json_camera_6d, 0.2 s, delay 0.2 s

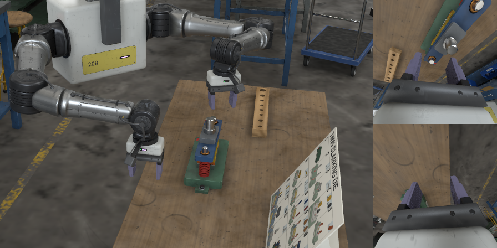R -113 132 1553, -2 87 49, -99 -9 12, 64. L 112 -67 1739, -3 87 49, -97 8 -21, 56. Base. Camera 1003, 3 -87 -49
{"right": {"position": [-0.113, 0.132, 1.553], "rotation": [-0.147, 0.477, -0.867, -0.989, -0.093, 0.117], "gripper": 0.064}, "left": {"position": [0.112, -0.067, 1.739], "rotation": [0.224, 0.482, -0.847, -0.974, 0.085, -0.209], "gripper": 0.056}, "base": [0.000, 0.000, 0.000]}

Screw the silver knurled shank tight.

{"right": {"position": [-0.113, 0.132, 1.553], "rotation": [-0.147, 0.476, -0.867, -0.989, -0.094, 0.116], "gripper": 0.064}, "left": {"position": [0.144, -0.089, 1.751], "rotation": [0.224, 0.484, -0.846, -0.974, 0.085, -0.209], "gripper": 0.094}, "base": [0.000, 0.000, 0.000]}
